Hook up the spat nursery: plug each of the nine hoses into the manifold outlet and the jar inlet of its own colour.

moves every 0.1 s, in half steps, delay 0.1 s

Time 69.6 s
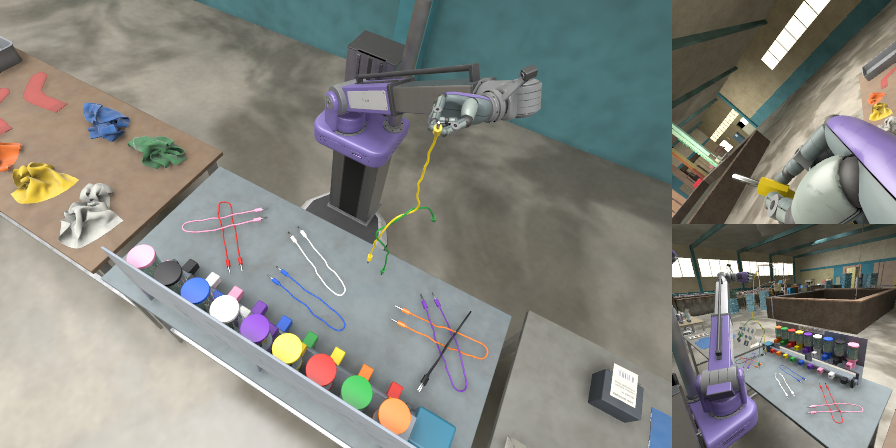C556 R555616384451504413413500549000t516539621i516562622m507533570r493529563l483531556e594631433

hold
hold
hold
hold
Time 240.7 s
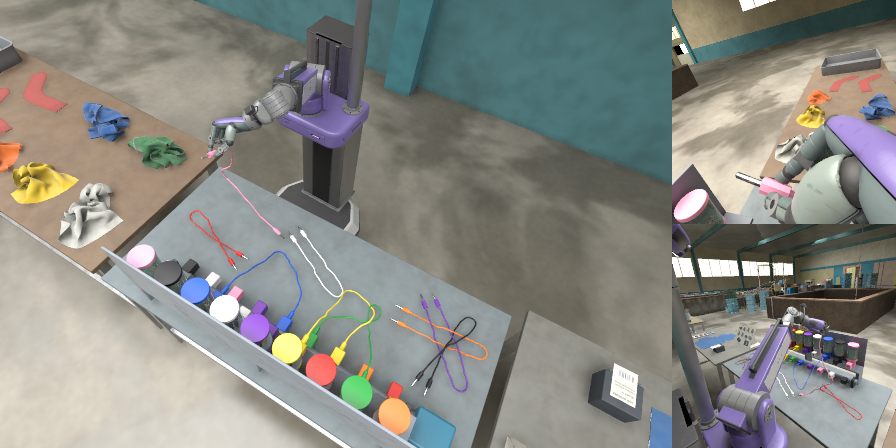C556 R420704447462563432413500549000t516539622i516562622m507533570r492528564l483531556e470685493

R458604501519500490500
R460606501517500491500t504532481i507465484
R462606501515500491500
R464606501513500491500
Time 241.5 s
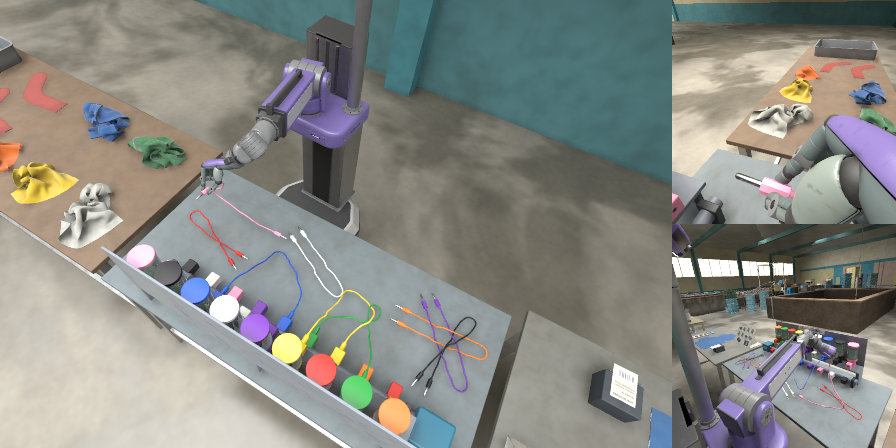C556 R405747446470579446413500549000t516539622i516562622m507533570r492528564l483531556e454712486

R464590449506500497500
R465586439
R463584435504500496500
R461580435
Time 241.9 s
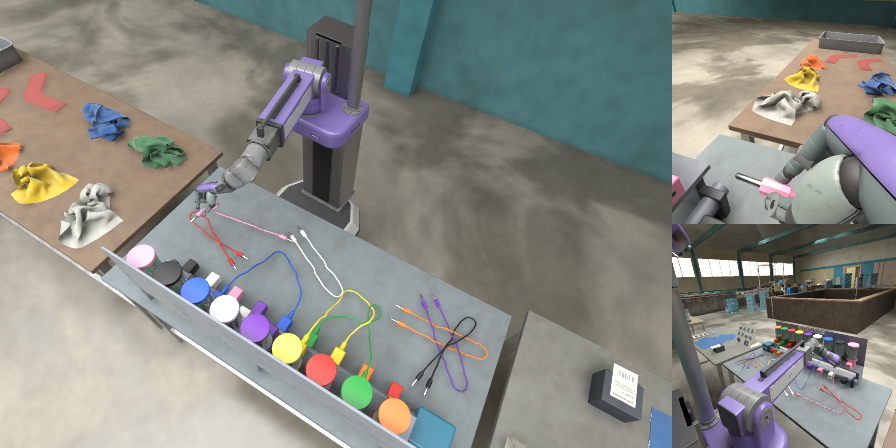C556 R398766435471581449413500549000t516539622i516562622m507533570r492528564l483531556e447726475

R461578433502500498500
R465568435
R467560439502500498500
R472546448
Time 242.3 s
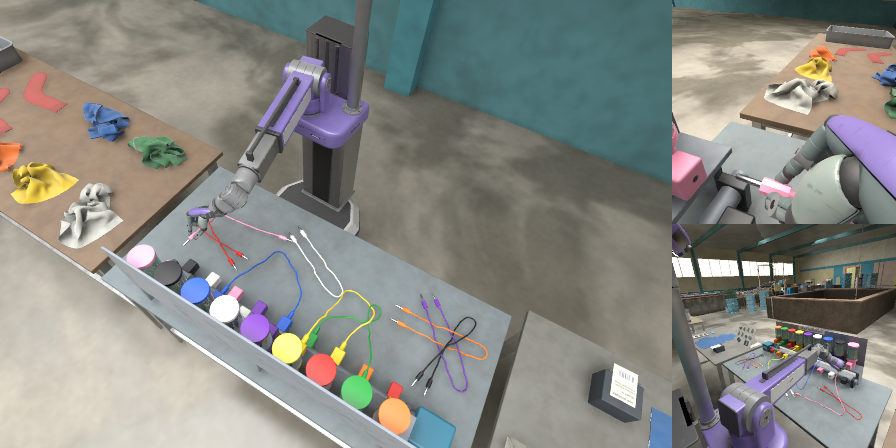C556 R391781422472582451413500549000t516539622i516562622m507533570r492528564l483531556e440738461

R475534458
R482520470
R489512483t503525487i505472489
R495504494t501517493i503481494m500499499r499500498l500500499
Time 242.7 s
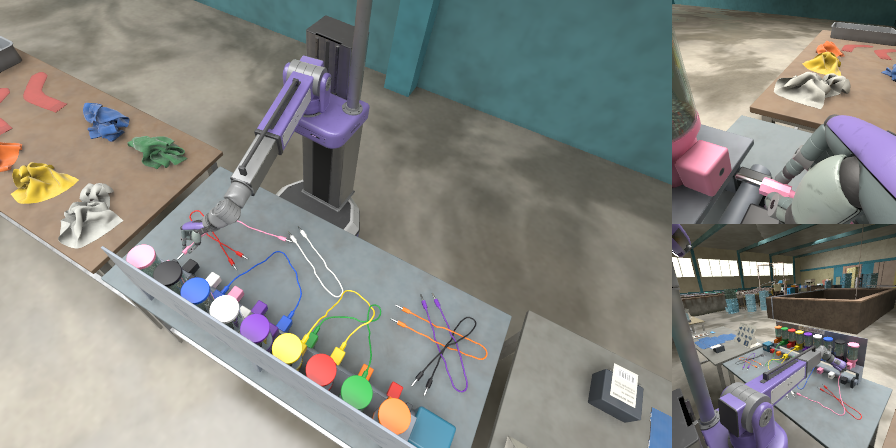C556 R386788413473583451413500549000t516539622i516562622m507533570r492528564l483531556e435745451

Rt501514495i503484496
Rt501514494l501500500
Rl501500501
Rt502517493i501486496
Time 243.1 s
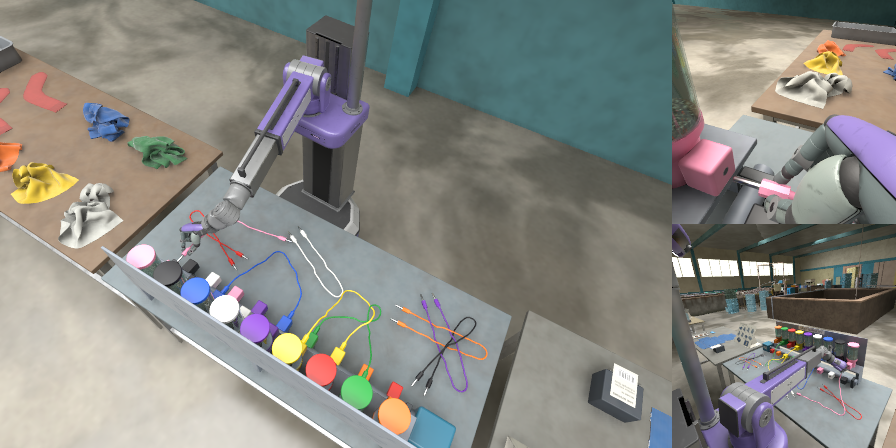C556 R386789413473583451413500549000t515536622i517561622m507532569r492528563l483531555e434746450

hold
hold
R500496504
hold
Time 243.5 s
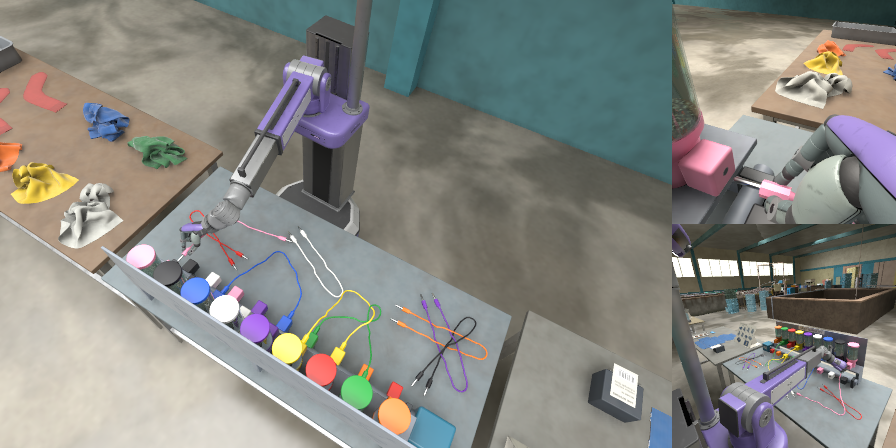C556 R386789413473583451413500549000t514536622i516560622m507532569r492528563l483531555e434746450

hold
Rt504518493m500501501
hold
hold
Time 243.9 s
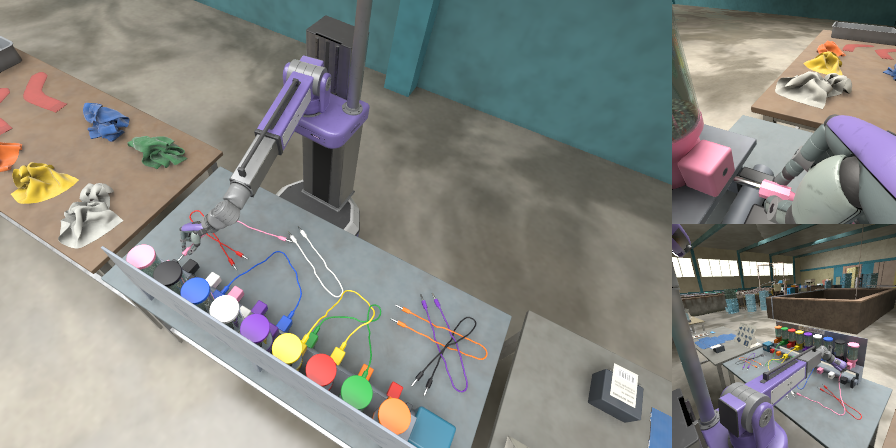C556 R386788413473583451413500549000t515536622i516560622m507532570r492528563l483531555e434745450

hold
hold
R498498500500502500500
R496500500
R494500498500502500500
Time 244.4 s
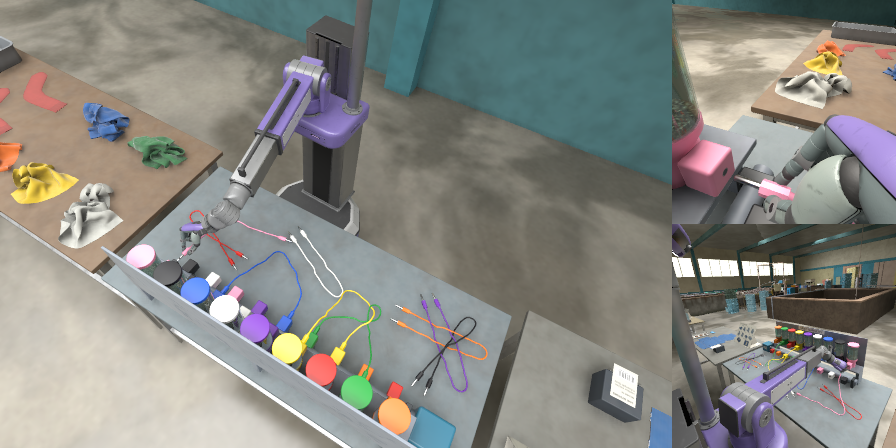C556 R386788413473583451413500550000t515536622i516560622m507533570r492528563l483531555e434745450

R492500497500502502500
R492498497
R494500498498502500500
R494498496
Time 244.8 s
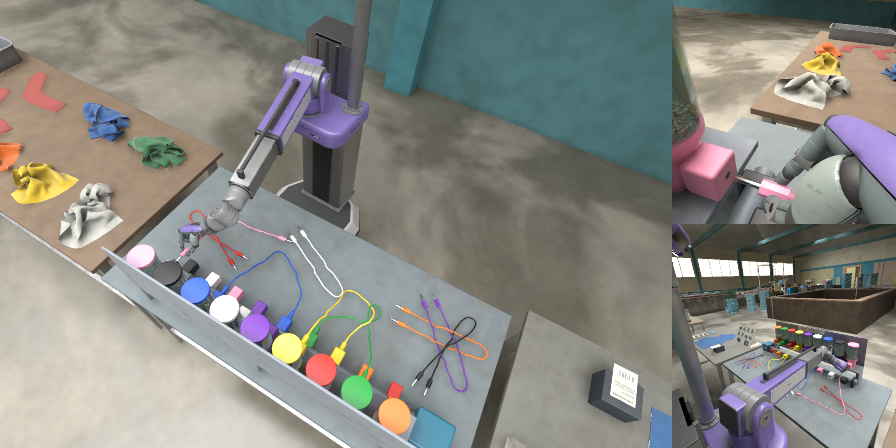C556 R384789412471583452414499551000t515536622i516560622m507533570r492528563l483531555e433746448

R493498491
R491496489
R491498487
hold
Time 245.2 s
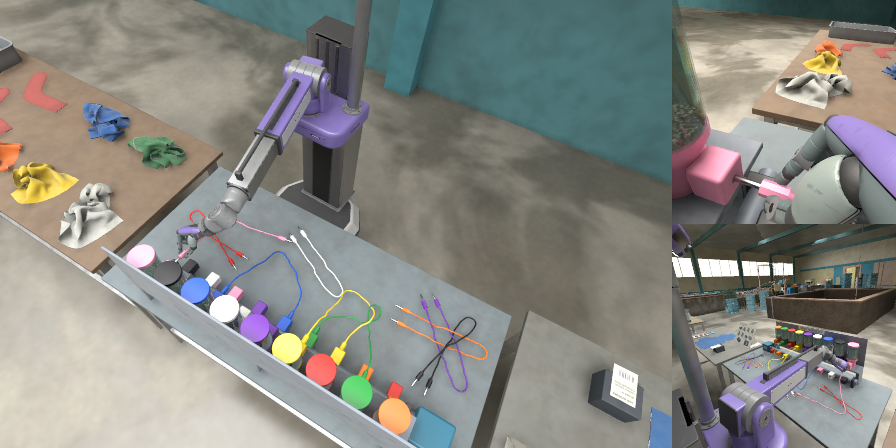C556 R383789410471583452414500551000t515536622i516560622m507533570r492528563l483531555e432746446

hold
Ri502488496l501500502
hold
hold
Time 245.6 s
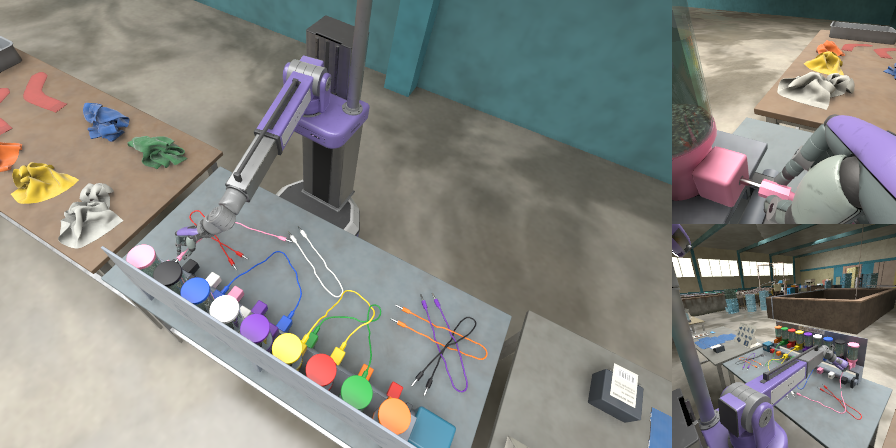C556 R383789409471583451414500551000t515537622i516561622m507533570r492528563l483531556e431746445

hold
R498496500500502500500t504518492i502482495r500501499
R495496494500506500500t504519492i503482495
R495498490500510500500
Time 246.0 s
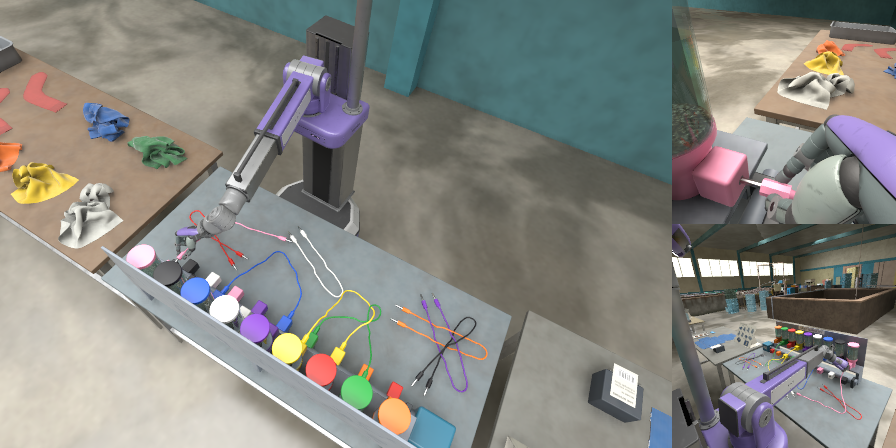C556 R383789409471583452414500551000t515538622i516562622m507533570r492528564l483531556e431746445

R495498488500514500500
R495498488500514500500t506523489i503477492
R495498486500514500500t508526486i505472489
R495500486500512500500t510530484i506468487
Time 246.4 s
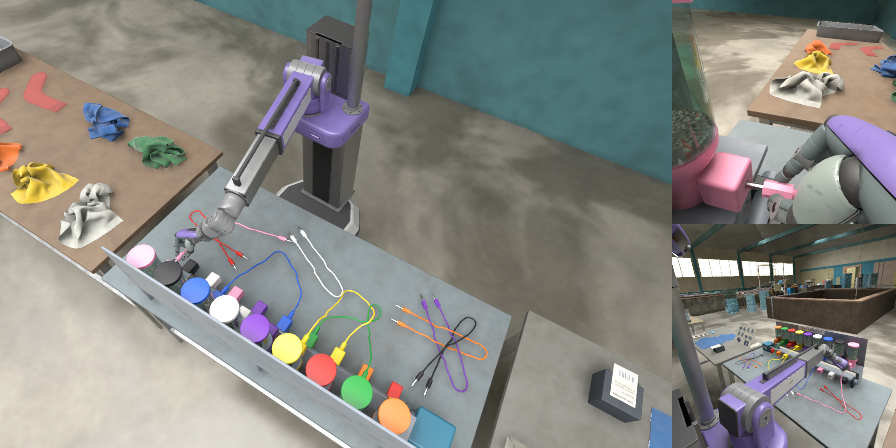C556 R382789407467583454419500558000t512539621i516562622m507533570r492529564l483531556e431746439

R497500488500510500500t510533480i507465484
R497500494500504500500t510536477i508461481
R494500498498496500500t512537475i509459479
R496500504498486500500t512537476
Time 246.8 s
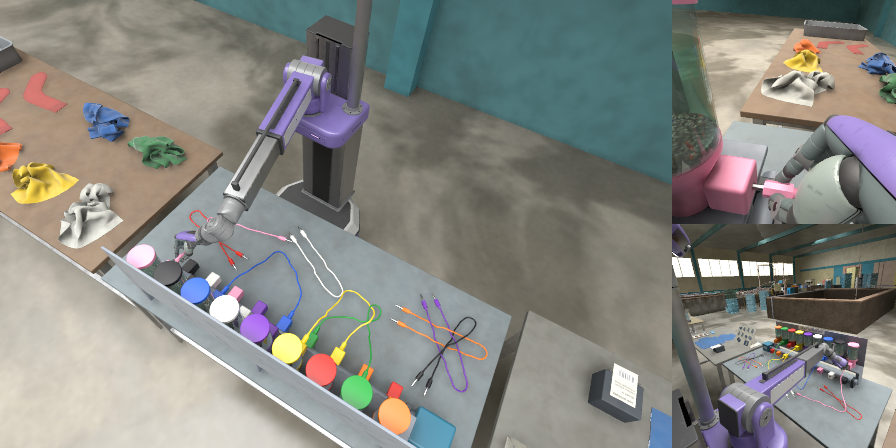C556 R381789405464583457423500563000t512540621i516562622m507533570r492529564l483531556e431746435

R497500508500482500500
R499500508500488500500
hold
hold
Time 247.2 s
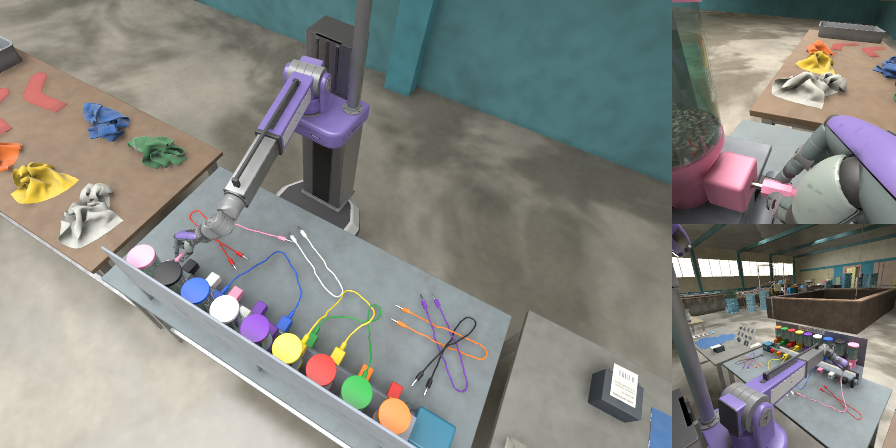C556 R381789406468583454417500556000t515539621i516562622m507533570r492529564l483531556e431746439

hold
hold
hold
R498498504498500502500t509531482i507467486m500500499
Rt507524488i504475491m500499499r500500498l500500499
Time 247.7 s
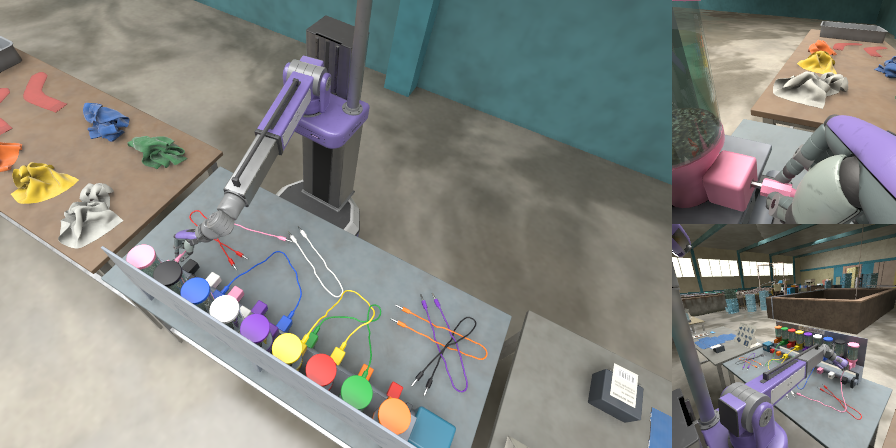C556 R381789406468583453417500556000t515539621i516562622m507533570r492529564l483531556e431746440

R498498504500500500500t506516493i502484495
R498498504t505511496i500488497l501500500
R499498508502498498500t503508497i498491498l501500501
R503500514t503507498i500494499
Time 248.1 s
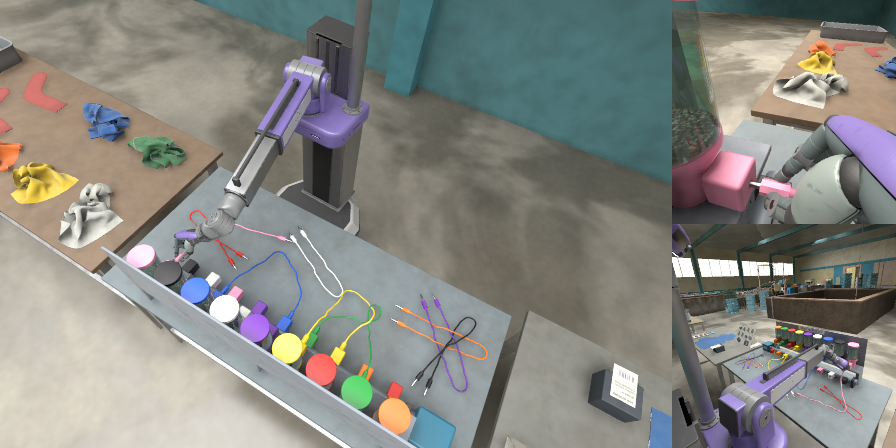C556 R381789406468582453417500556000t516538622i516562622m507532569r492529563l483531555e431747440

R504500520502494498500t502506498i500496499m500501502r499501500l501500503
R506500523502492498500t499506498i500498500m500501504r499501502l501500504
R506500523502492498500t497506498i500499500m500501505r499501503l500500505
R504500518500492500500t496505498i500499500m500501505r500500503l500500505
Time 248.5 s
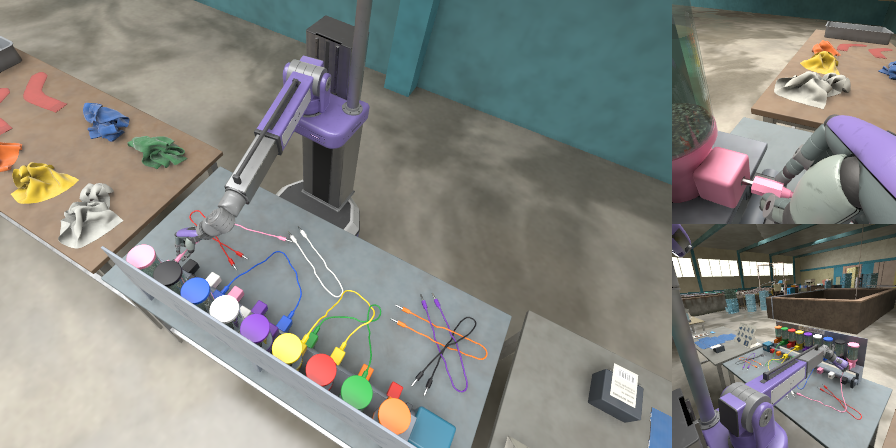C556 R382790409471583453415500553000t519536623i516562622m507533571r492529565l483531557e431746444

Ri500499500m500501505r500500503l500500505
R499498508m500501505r500500503l501500505
R500498504t500504499i500499500r500500503
Rm500500503l500501503
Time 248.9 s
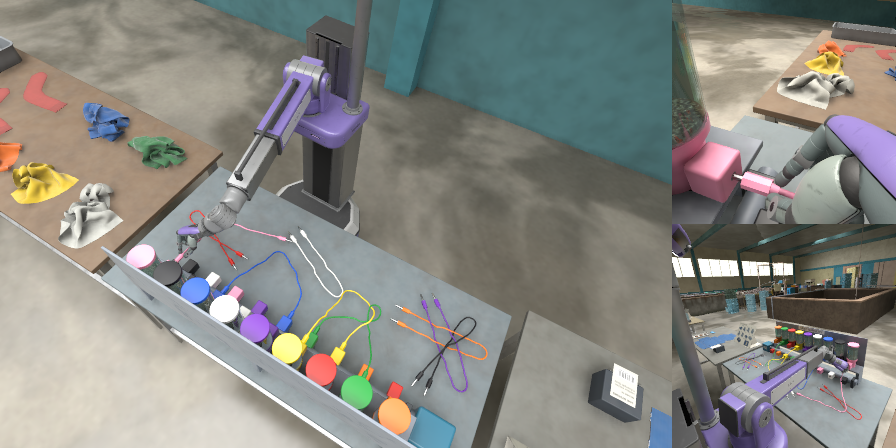C556 R383790411473583452413500550000t515538622i516562622m507534577r492530570l483531562e432747447

Rr500500501l500501503
R498498504498500500500m500501502
Rm500501502r499501501
hold
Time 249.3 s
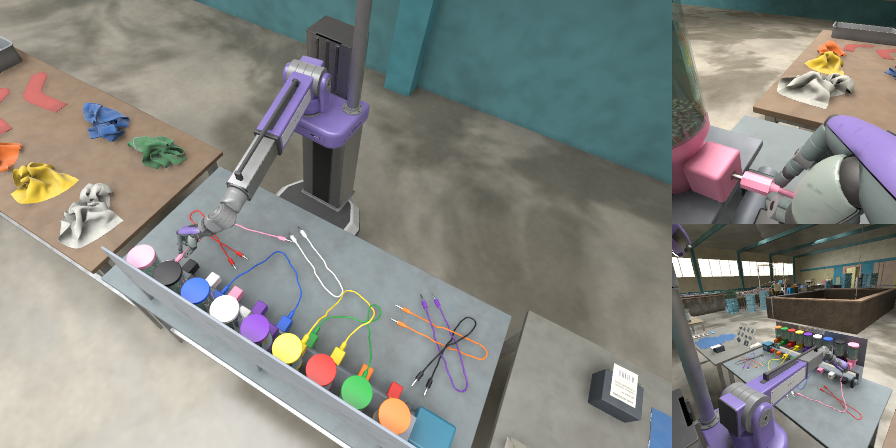C556 R383790411473583452413500550000t516539622i516561622m507534580r492530573l482531565e432747447

Rl501500502
R500498502m500500501
hold
hold
Rm500500501
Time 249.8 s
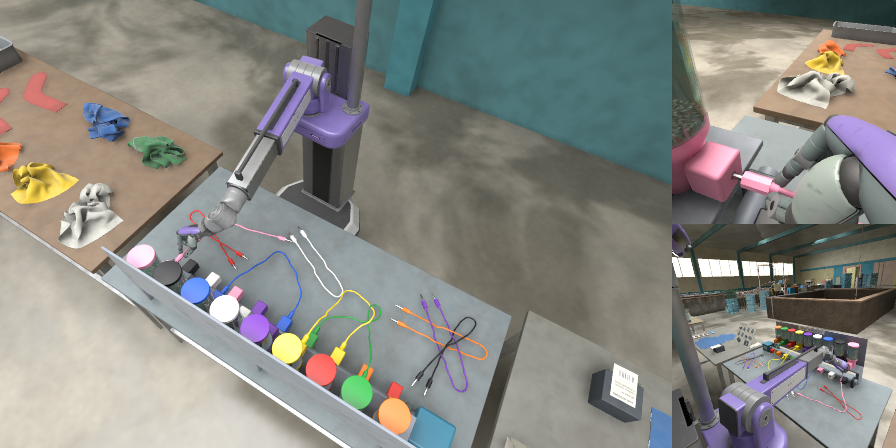C556 R383790411473583452413500550000t516539622i516561622m507535582r491531574l482531567e432747447

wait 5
Rt500505499i500498500
R496498500t501513496i502490498l501500500
R495498494502500498500t502522490i503480493m500499497r500499496l501500498
R495496490t504531484i505472488m500499496l501500496
R495498488m500499496r500499496
R497498486m500499496r500499496l501500496
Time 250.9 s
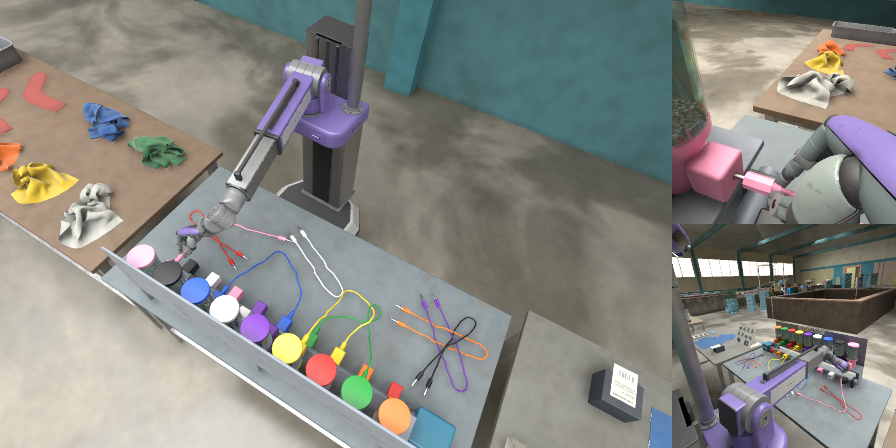C556 R383790410473584453413500550000t514541621i516558621m507535581r491530572l483531564e431746446

R498500482m500499496r500499496l501500496
R496500478m500499496r500499496l501500496
R496502478m500499496r500500496l501500497
R496502478m500499496r500500496
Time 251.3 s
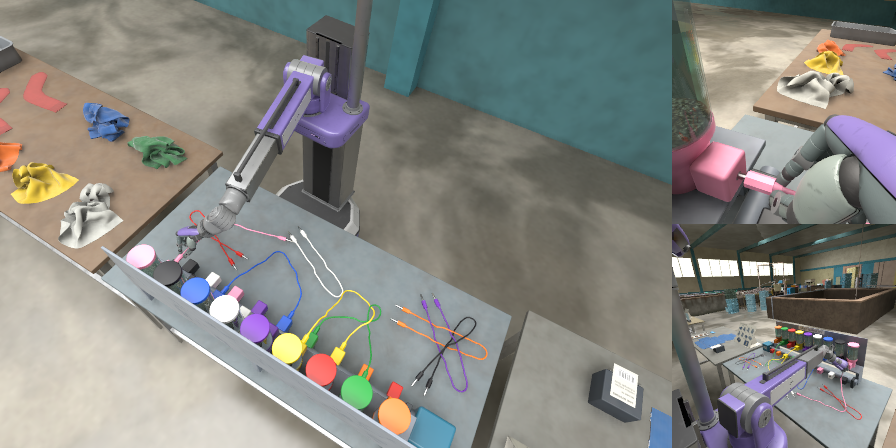C556 R383790409473584453414500550000t513542621i516559622m506535578r492529568l483531559e431746444

R496502480
R494500481m501499496r500500497
R489500483
R489500483
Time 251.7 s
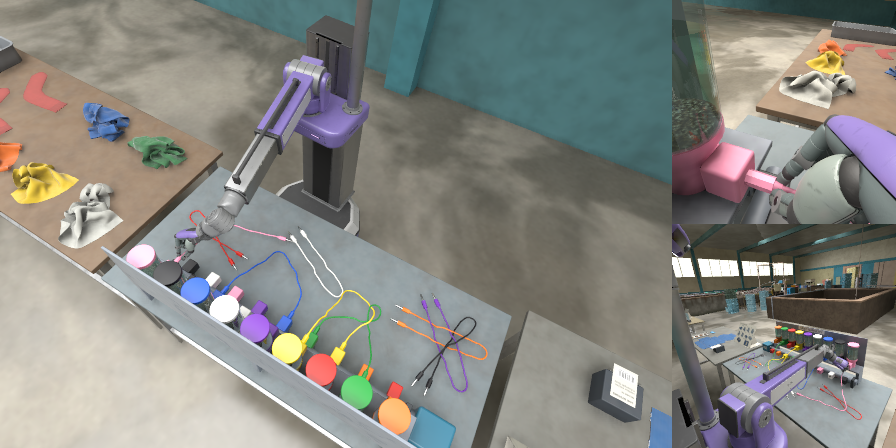C556 R383790407473584453414500551000t513543621i516560622m506535575r492529565l483531557e431746442

R490498479m500499497
hold
R492498477
hold
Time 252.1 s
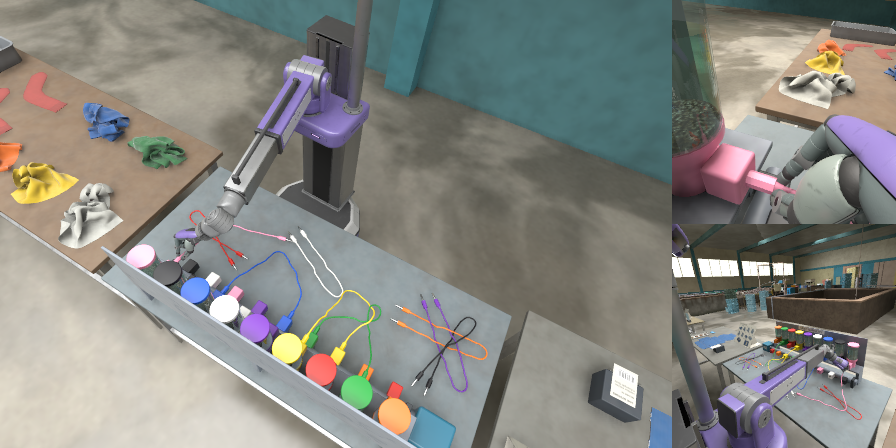C556 R382790407473584454414500551000t513544621i516560622m507534572r492528565l483531557e430746441

Rm500499498
hold
hold
R495500492500498500500t506525486i505472488m500499499
R493498487498496502500t505513493i503482494m500500505r500500503l501499504
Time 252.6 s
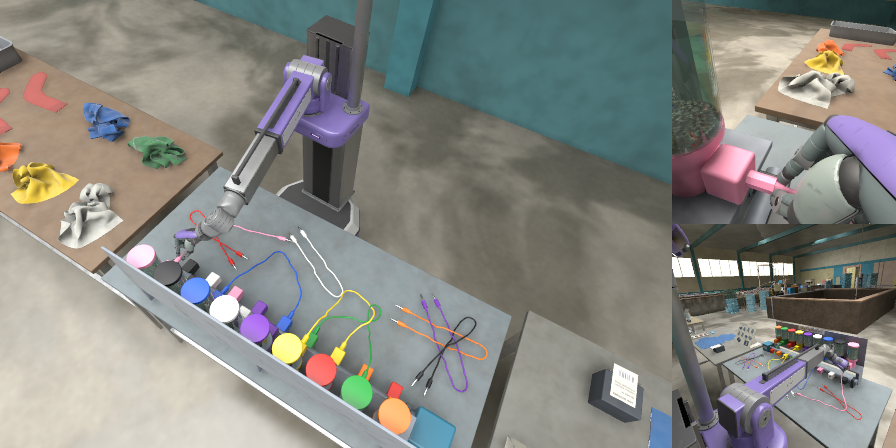C556 R382790407473584454414500551000t513544621i516560622m507534571r492528565l483531557e430746441

R495498492498494502500t503494500i500499500m500501511r499502509l500501507
R498496502t502485501i499506501m500501508r499501508l499502512
R501488512t502484501i499507501m500501506l499502510
R506480523t501488501i499507501m499502507r500501503
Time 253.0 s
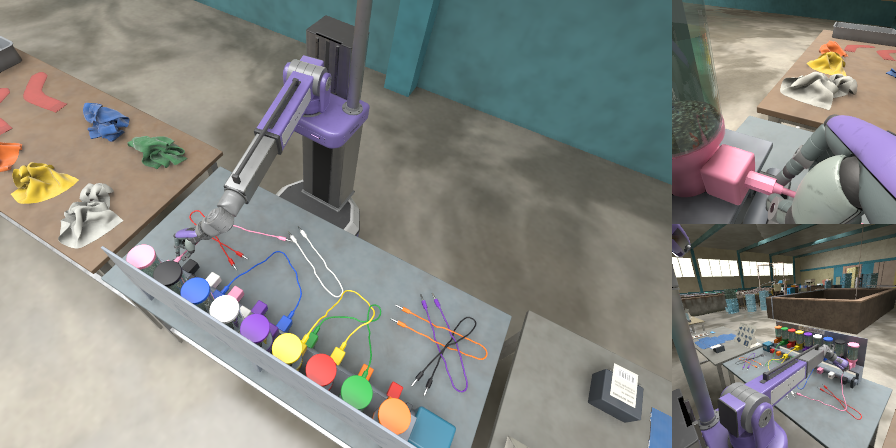C556 R382789407473584453413500550000t515534621i515564622m507534580r491530574l482532565e430746443

R511468535500494500500t500496500i499503500m499502507r500501503l500501504
R512460543500488500500i500501500m500501503l500501502
R505462555498474500500t500501500i500499500m500501502r500501501l500500502
R501474564498460498500
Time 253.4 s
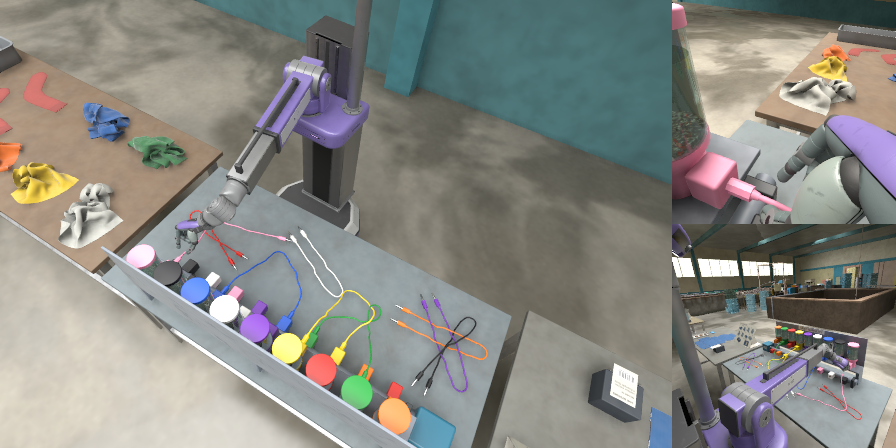C556 R384783413476584451410500545010t515527622i515568623m506536586r491531578l482533570e432741450

R496490574500444496500
R491500580500432496500
R489508583498428496500
R487510583498426496500
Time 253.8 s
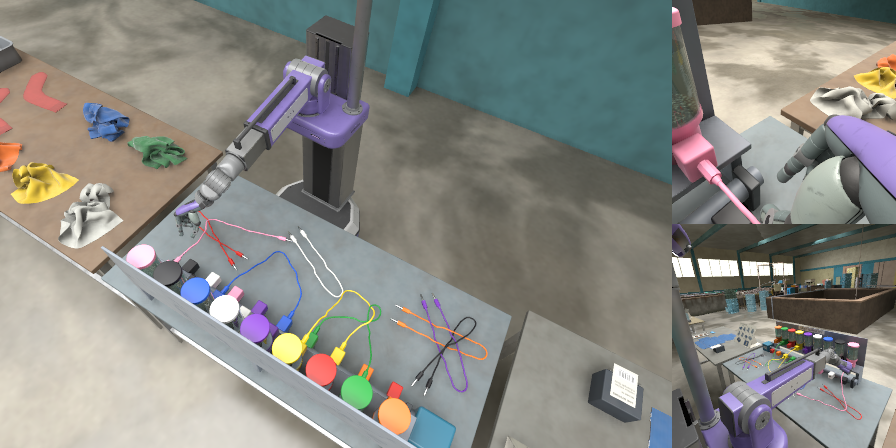C556 R384782428499584446400502506009t515528622i515567623m506536587r491532578l481532571e427738474

R487512581498426496500
R487514581498426498500
R487516581500426496500
R489520579500426496500
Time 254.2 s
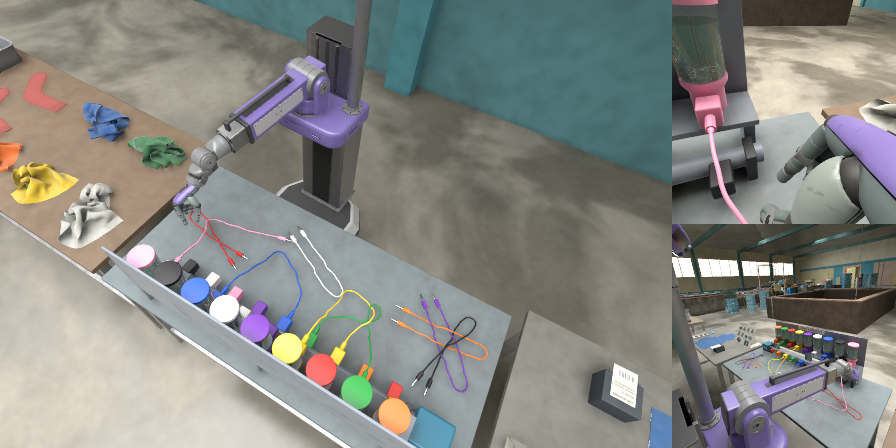C556 R383785444526584452409504458009t515528622i515567623m506536587r491532578l481532571e413740499

R490520575500424496500
R492520574500426496500
R492518568500432496500
R493518562502438496500
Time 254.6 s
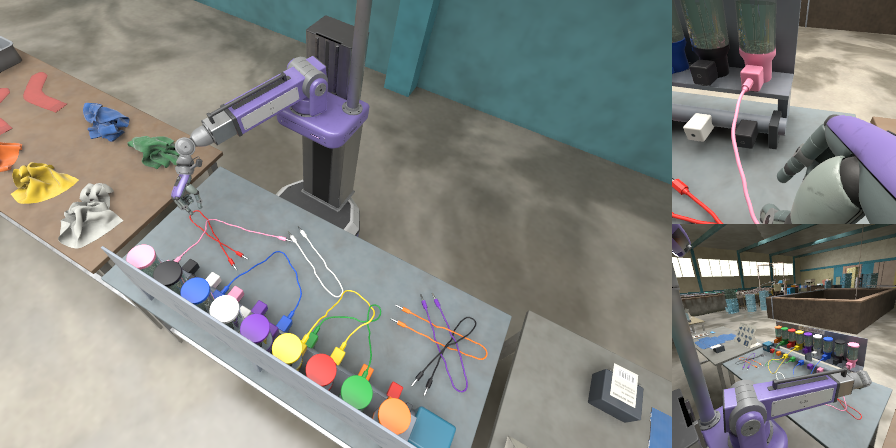C556 R382789459547583470440505420009t515528622i515567623m506536587r491532578l481532571e395743512

R496514546502452496500
R497510532502468496500
R499504516502484498500
hold
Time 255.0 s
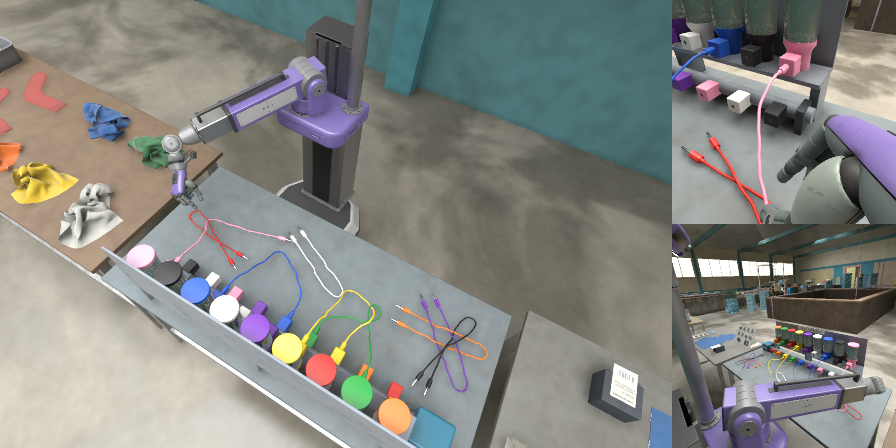C556 R382791468554583485465506406009t515528622i515567623m506536587r491532578l481532571e383746516

R502500502
hold
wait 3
R500500500
hold
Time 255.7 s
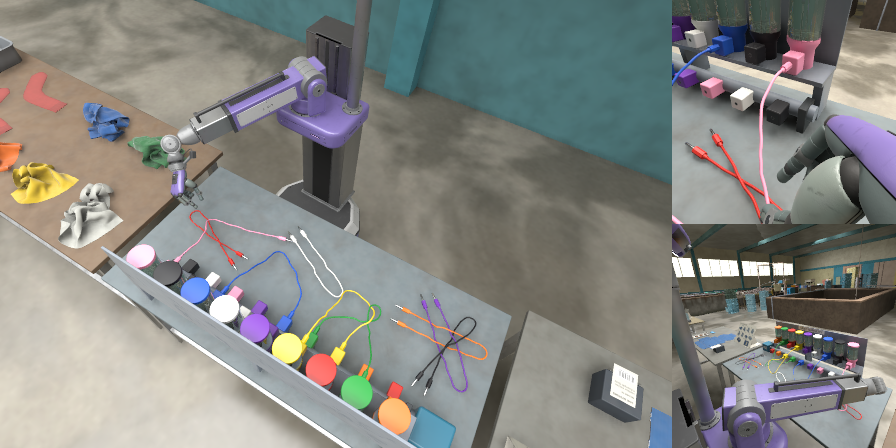C556 R382792468554583486466507406009t515528622i515567623m506536587r491532578l481532571e382746516

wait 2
B499502500
B496510500
B492521500
B488531500
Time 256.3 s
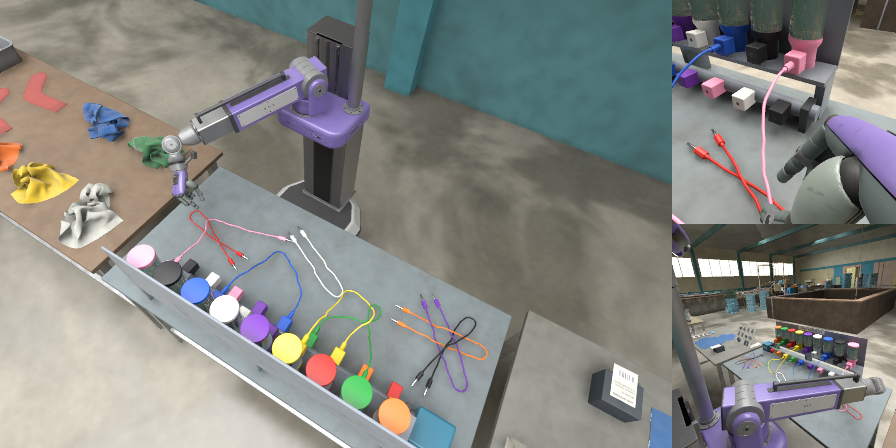C556 R384792468555583486466507406009t515528622i515567623m506536587r491532578l481532571e384746515

B485539499
R504498500 B482547499
B479553499
B477558500
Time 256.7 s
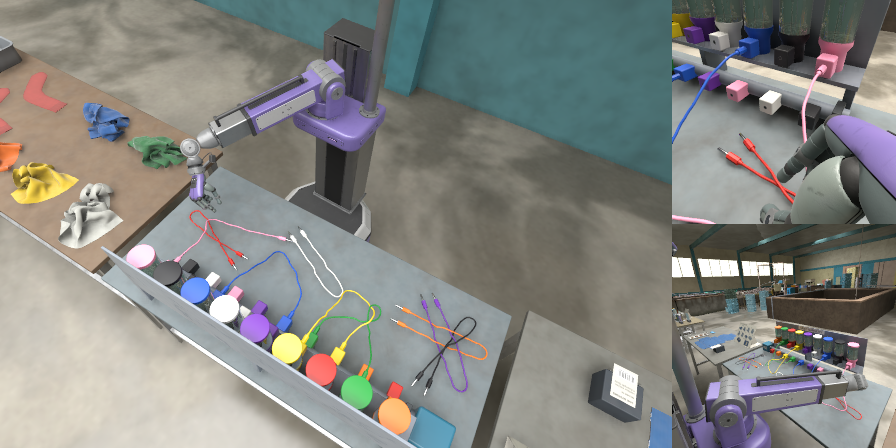C556 R403792464555583486466507406009t515528622i515567623m506536587r491532578l481532571e401746512

B477559500
B478558499
B479555499
B481550499
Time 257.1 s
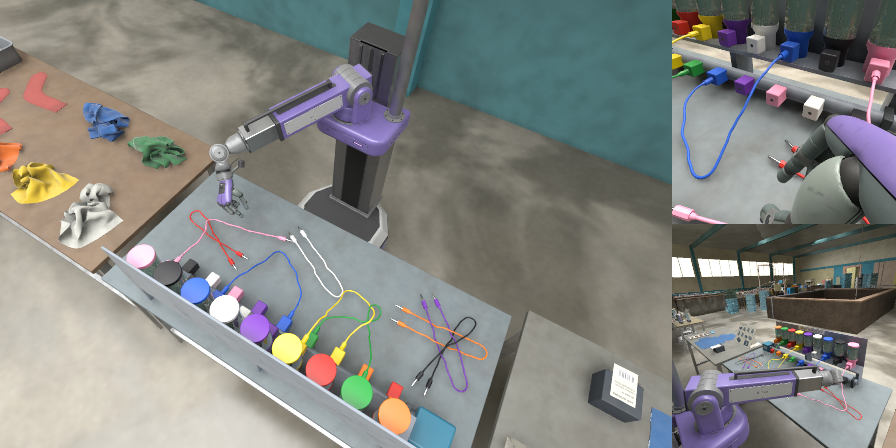C556 R430792459554583486466507406009t515528622i515567623m506536587r491532578l481532571e427746507

B483544500
B487535500
B490525500
B494515499
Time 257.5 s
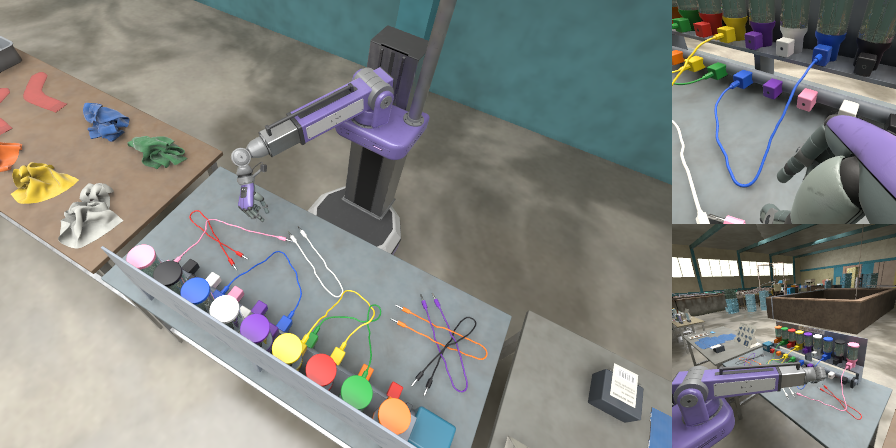C556 R448792456554583486466507406009t515528622i515567623m506536587r491532578l481532571e447746504

hold
hold
hold
hold
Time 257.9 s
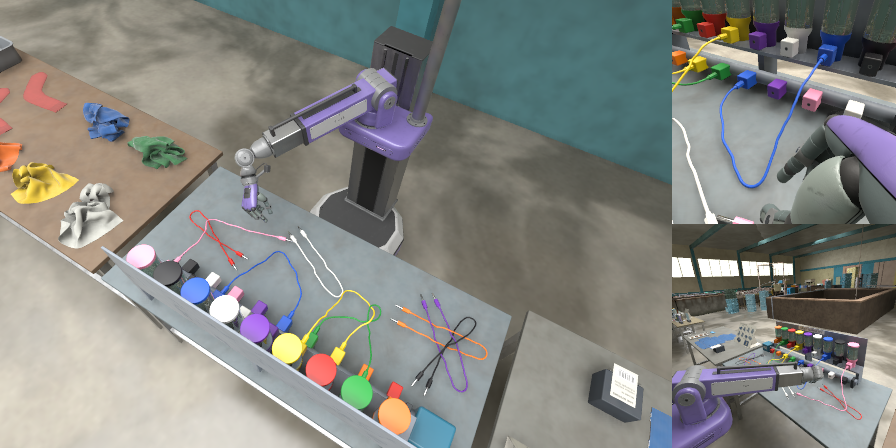C556 R450792455554583486466507406009t515528622i515567623m506536587r491532578l481532571e451746503

hold
R504508500
R510522499500498500500
R519544494500496500500
